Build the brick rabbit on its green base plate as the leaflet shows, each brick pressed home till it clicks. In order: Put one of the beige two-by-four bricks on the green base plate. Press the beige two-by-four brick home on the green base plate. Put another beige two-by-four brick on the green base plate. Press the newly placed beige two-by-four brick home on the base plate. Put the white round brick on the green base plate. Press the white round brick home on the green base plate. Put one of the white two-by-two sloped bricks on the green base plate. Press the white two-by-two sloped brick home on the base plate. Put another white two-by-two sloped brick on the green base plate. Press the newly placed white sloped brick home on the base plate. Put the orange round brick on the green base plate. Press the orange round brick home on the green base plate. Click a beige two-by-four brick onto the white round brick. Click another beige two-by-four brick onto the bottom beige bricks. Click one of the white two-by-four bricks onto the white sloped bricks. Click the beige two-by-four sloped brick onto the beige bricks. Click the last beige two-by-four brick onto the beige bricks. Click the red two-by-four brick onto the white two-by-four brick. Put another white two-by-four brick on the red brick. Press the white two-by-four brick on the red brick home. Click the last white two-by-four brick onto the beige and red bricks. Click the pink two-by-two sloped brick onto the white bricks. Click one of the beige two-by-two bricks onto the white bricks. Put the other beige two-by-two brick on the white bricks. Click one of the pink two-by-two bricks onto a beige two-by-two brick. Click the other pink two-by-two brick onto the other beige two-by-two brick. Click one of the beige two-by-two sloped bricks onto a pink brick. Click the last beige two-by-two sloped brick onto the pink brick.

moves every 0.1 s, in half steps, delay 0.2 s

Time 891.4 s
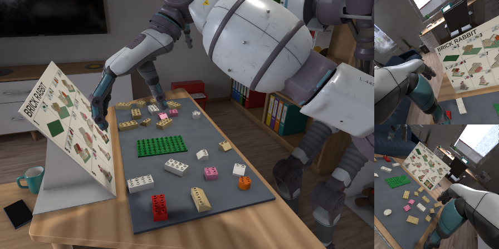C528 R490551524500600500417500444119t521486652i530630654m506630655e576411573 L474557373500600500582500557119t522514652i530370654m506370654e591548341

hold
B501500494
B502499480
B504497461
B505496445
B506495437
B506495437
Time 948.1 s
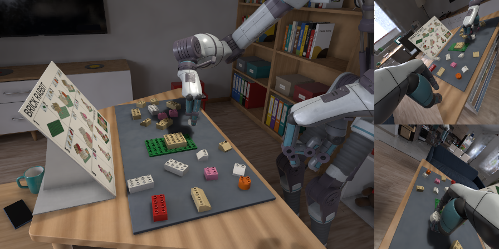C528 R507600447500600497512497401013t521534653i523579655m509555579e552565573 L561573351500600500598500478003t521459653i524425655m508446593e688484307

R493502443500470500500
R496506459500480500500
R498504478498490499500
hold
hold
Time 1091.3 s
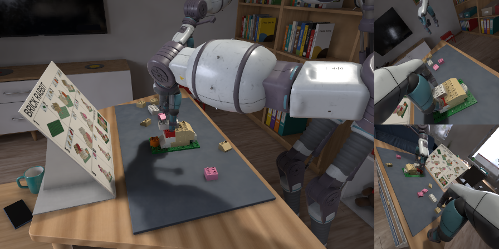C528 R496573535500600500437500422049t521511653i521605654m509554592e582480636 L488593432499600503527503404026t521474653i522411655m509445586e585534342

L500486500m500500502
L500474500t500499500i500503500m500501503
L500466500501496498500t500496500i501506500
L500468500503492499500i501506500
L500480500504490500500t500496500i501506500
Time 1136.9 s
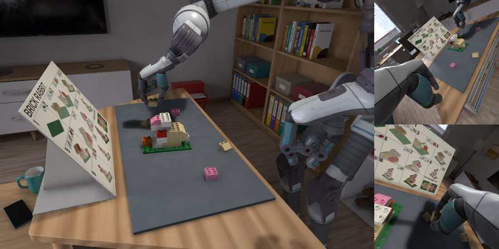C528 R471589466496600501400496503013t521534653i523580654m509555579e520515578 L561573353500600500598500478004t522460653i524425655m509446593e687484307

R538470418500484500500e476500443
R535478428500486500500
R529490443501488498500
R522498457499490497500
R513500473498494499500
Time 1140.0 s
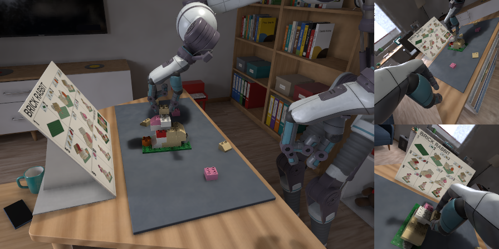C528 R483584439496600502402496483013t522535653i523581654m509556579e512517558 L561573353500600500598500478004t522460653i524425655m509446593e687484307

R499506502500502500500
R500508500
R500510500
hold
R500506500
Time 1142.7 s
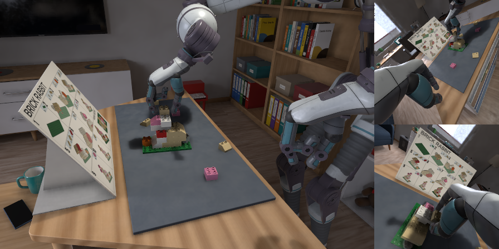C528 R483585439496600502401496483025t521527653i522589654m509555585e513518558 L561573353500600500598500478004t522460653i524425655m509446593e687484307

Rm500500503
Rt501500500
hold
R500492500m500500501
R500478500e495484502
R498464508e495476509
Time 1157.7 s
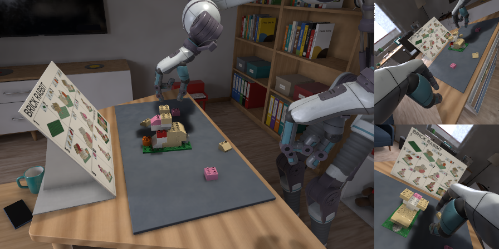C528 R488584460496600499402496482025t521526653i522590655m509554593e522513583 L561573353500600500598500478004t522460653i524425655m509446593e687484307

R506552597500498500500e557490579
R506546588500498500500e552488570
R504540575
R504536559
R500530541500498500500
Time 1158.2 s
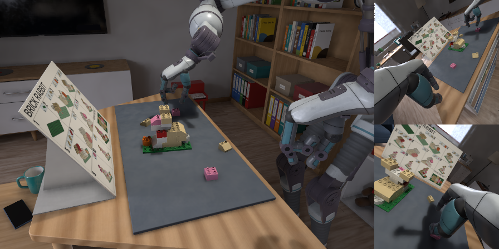C528 R489595482496600499402496480025t521526653i522590655m509554593e533511599 L561572353500600500598500478004t522460653i524425655m509446593e687484307

R500520525
hold
R501502503
hold
hold
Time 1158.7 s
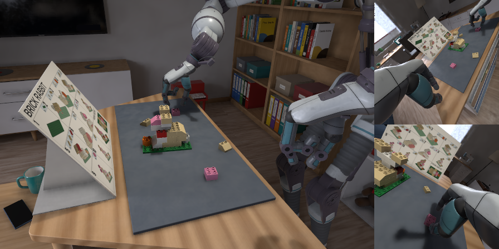C528 R490601492496600499402496479025t521526653i522590655m509554593e539510605 L561573353500600500598500478004t522460653i524425655m509446593e687484307

R501512498
R502526497
R502538497
R500538500
R500530500e495508493
R500520500
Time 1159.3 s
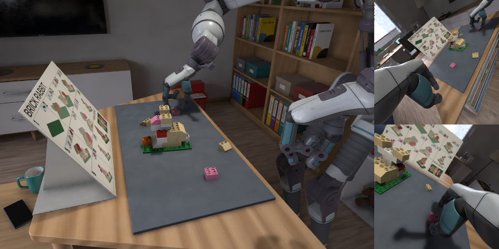C528 R490606491496600499402496479025t521526653i522590655m509554593e539512604 L561573353500600500598500478004t522460653i524425655m509446593e687484307

hold
hold
hold
Rt500503500i500497500
Rt500504500i500495500
R500502500i500495500
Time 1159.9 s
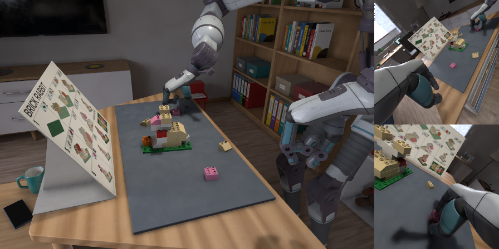C528 R490610491496600499402496479025t521526653i522590655m509554593e538513603 L561573353500600500598500478004t522460653i524425655m509446593e687484307

R500502500500500500500t500504500i500495500
Rt500504500i501495500
Rt500504500i500495500
Rt500505500i500495500
Rt500505500i500495500
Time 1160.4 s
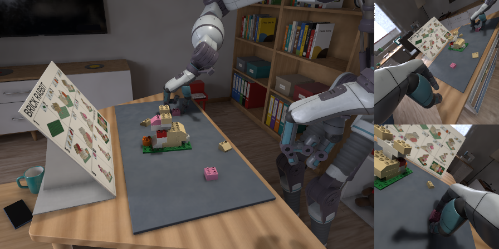C528 R491610491497600499402497479019t521529653i523583655m509554593e538513603 L561573353500600500598500478004t522460653i524425655m509446593e687484307

Rt500502500i500499500
Rt501509498i501492498m500500499
Rt502517496i503485495m500499496
Rt502523494i503479493
Rm500500496
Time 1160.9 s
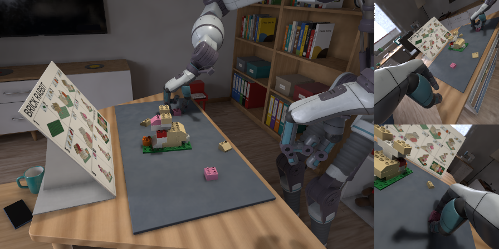C528 R491610491497600499402497479015t521531653i523578655m509554591e538513603 L561573353500600500598500478004t522460653i524425655m509446593e687484307

Rt502523494m500500496
Rm500500496
Rm500500496
hold
R498500499m500500496
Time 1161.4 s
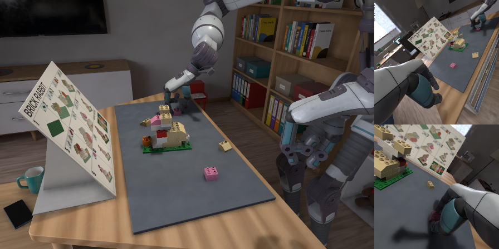C528 R491610491497600499402497479014t521532653i523578654m509554585e538513603 L561573353500600500598500478004t522460653i524425655m509446593e687484307

R498486499500498500500
R497470494500494500500m500500497
R496458479500482500500m500501498
R497456460500468500500
R495452443500454500500t503522494m500502498
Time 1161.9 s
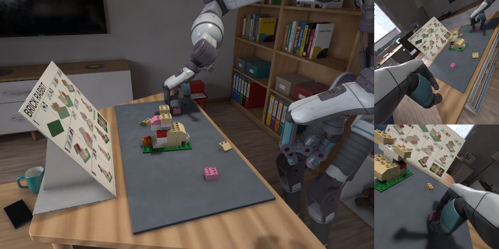C528 R490606490497600499403497476013t521532653i523578655m509554581e539512604 L561573353500600500598500478004t522460653i524425655m509446593e687484307

R492446432500444500500e476464486
R491442426498438499500e469458478
R490438423498436499500e464454473
R490440423498436499500e459454466
R490438423498436499500
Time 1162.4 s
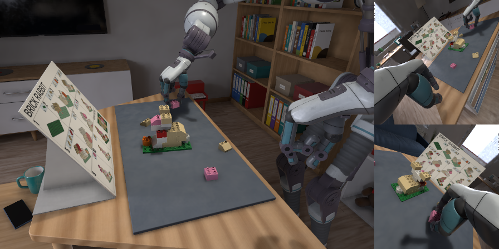C528 R489593475497600499423497436014t521532653i523578655m509556578e534505601 L561573353500600500598500478004t522460653i524425655m509446593e687484307

R490440423499436497500
R490440423499436497500
R490450423499436497500
R490464423499438497500
R491480429499444497500
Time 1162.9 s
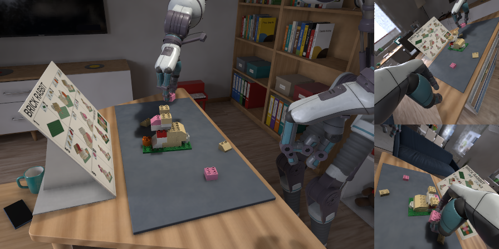C528 R486579456498600498468497405014t521532653i523578655m509556578e522493589 L561573353500600500598500478004t522460653i524425655m509446593e687484307

R492492436499450497500
R495504451498460499500e475522443
R496508466498470499500e483520456
R498508483498484499500e491512475
R501504494
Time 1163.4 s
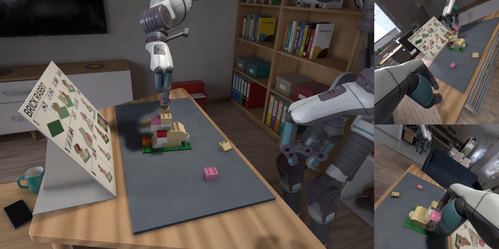C528 R484576440500600497511497401014t521532653i523578655m509556578e512493572 L561573353500600500598500478004t522460653i524425655m509446593e687484307

hold
hold
hold
R498508503500504500500
R499514506500506500500
R499518506
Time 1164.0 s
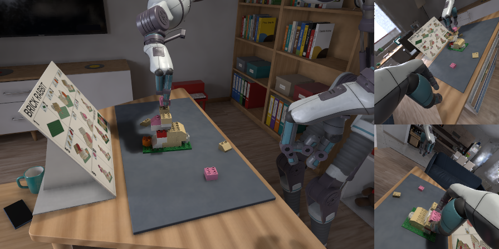C528 R484576439501600496516496401014t521532653i523578655m509556578e511494569 L561573353500600500598500478004t522460653i524425655m509446593e687484307

R499512502500502500500
R500508500
hold
hold
R496502500501498498500t504522494
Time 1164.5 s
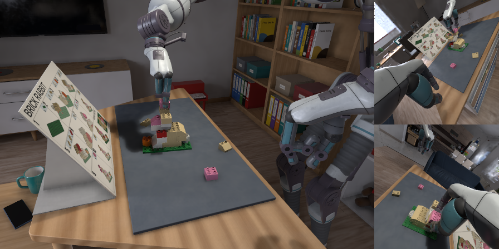C528 R484579440501600496513496401014t521532653i523578655m509556578e511495569 L561573353500600500598500478004t522460653i524425655m509446593e687484307

R491502500
R497502498501500498500
R505502498501504498500
R503500502500502500500
R497500505500498500500
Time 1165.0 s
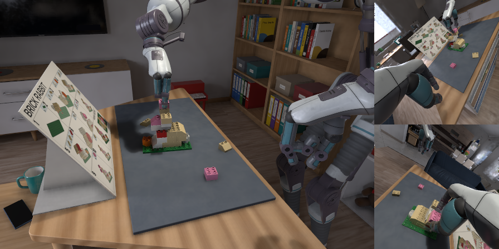C528 R483579440502600497513497401014t521532653i523578655m509556578e511495569 L561573353500600500598500478004t522460653i524425655m509446593e687484307

R497500501500498500500
R499502493500504500500
R504502497500502500500
R504502505500496500500
R502502505
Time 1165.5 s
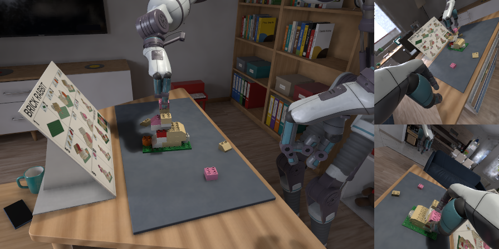C528 R483579440502600497512497401014t521532653i523578655m509556578e511495569 L561573353500600500598500478004t522460653i524425655m509446593e687484307

R498504499500500500500
R499506497
R500510496500502500500
R500512496e497498494
R500514496
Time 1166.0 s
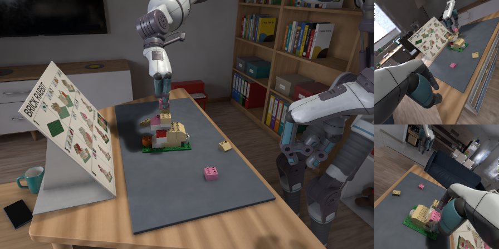C528 R483579440502600497513497401014t522532653i523578655m509556578e511496569 L561573353500600500598500478004t522460653i524425655m509446593e687484307

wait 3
R500510496t503530491i504475491
R500514496t504532490i505473490
hold
R498514495
R500514496
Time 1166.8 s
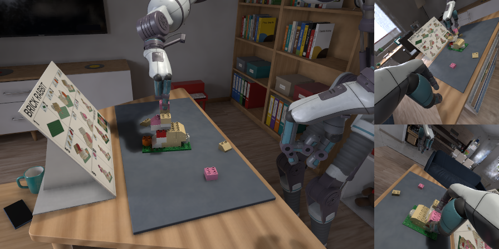C528 R483580440501600497513497401015t522531653i524577654m509556578e511495568 L561572353500600500598500478004t522460653i524425655m509446593e687484307

R504512497t502532490i504472489
R503508499
R502502501t501524493i501479492
R503502502t500508499i497492498
Rt501499500i499500500
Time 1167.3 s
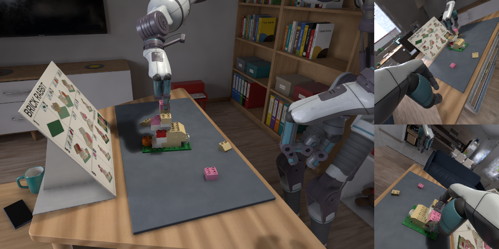C528 R483580439502600497512497401014t522532653i528577655m509556578e511495568 L561573353500600500598500478004t522460653i524425655m509446593e687484307

Rt501499500i501500500
Rt501499500i500500499
Rt501499500i499500499
Rt501497500i499502500
Rt500494500i498509500m500499504
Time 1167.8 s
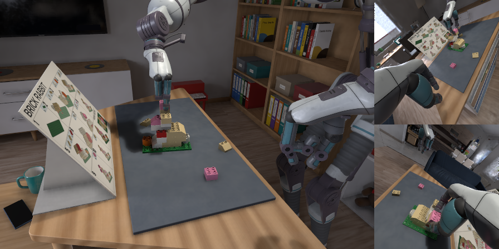C528 R484580440502600497513497401018t522529653i525579654m509556578e511496569 L561573353500600500598500478004t522460653i524425655m509446593e687484307

Rt499496500i497511500m500498508
Rt499499500i498507500m500498509
Rt499502500m500499509
Rm499500506
Rt500502500m499501504
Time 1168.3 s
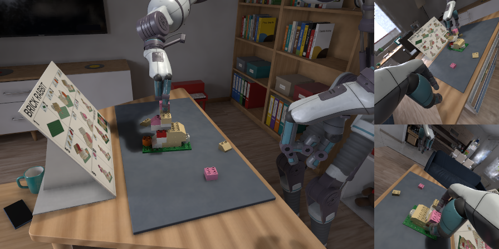C528 R483580440502600497513497401026t522525653i522589655m509554587e511496569 L561573353500600500598500478004t522460653i524425655m509446593e687484307

Rt500501500m500501502
hold
Rm500500501
R500492500
R500476500
R504462493
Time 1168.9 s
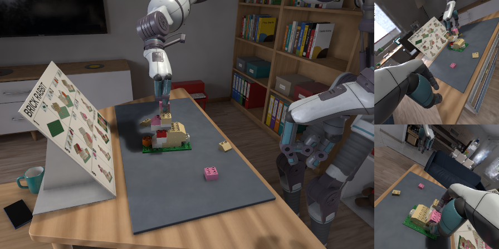C528 R483580440502600497513497401025t522527653i523589655m509554593e511496569 L561573353500600500598500478004t522460653i524425655m509446593e687484307

R512454482
R529464461500498500500t500499500i500501500e488476477
R547486437e480482457
R559514423500496500500e478498440
R561538419i499500500e480514434
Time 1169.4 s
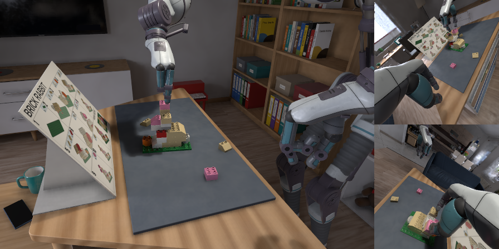C528 R489572433502600497513497401025t522526653i523590655m508554593e509491565 L561573353500600500598500478004t522460653i524425655m509446593e687484307

R559552423e482520430
R560562426500498500500e483528427
R558558425499496502500e486528426
R558556425e490530423
R558558425497498501500e493532423
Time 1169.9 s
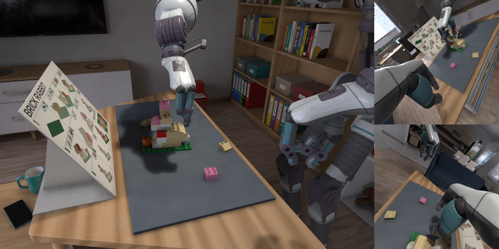C528 R502582415502600498516498401026t522526653i522590655m508554593e505494550 L561573353500600500598500478004t522460653i524425655m509446593e687484307

R556556428497498501500e496532425
R552552435
R544544445499498502500
R535536458
R525528468
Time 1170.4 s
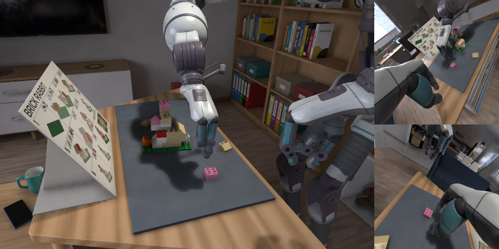C528 R516596397501600497518497402026t522526653i522590655m508554593e503502531 L561573353500600500598500478004t522460653i524425655m509446593e687484307

R515520481
hold
R501502498
hold
R500500500500498500500
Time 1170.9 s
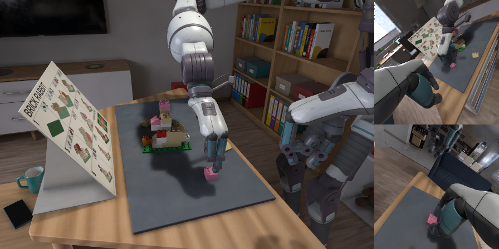C528 R520601391501600497518497402026t522526653i522590655m508554593e504507523 L561573353500600500598500478004t522460653i524425655m509446593e687484307

hold
hold
R499514497
R499526497498502499500e502512492
R499536497
R498534499
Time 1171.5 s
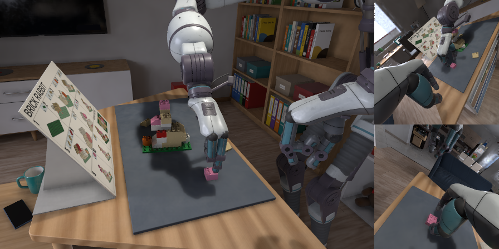C528 R520602391501600497519497402026t522526653i522590655m508554593e504508523 L561573353500600500598500478004t522460653i524425655m509446593e687484307

R500528500
R499518502
R499508502
hold
hold
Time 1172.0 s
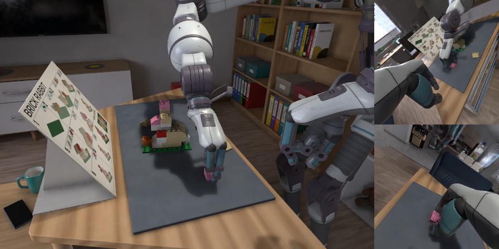C528 R520609390501600496518496402026t522526653i522590655m508554593e505512521 L561573353500600500598500478004t522460653i524425655m509446593e687484307

Rt500502500i500498500
Rt500506500i501495500
Ri501495500
Rt500505500i501495500
Rt499504500i500495500
Rt499504500i500495500
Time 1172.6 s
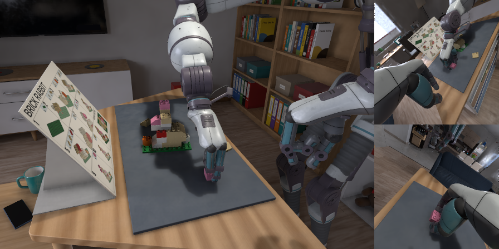C528 R520610391501600496518496402018t522531653i523585655m508554593e505512522 L561573353500600500598500478004t522460653i524425655m509446593e687484307

Rt500504500i500498500
Rt501507498i501493498m500500499
Rt501514496i502485496m500500496
Rt502520494i503479494
Rm500500496
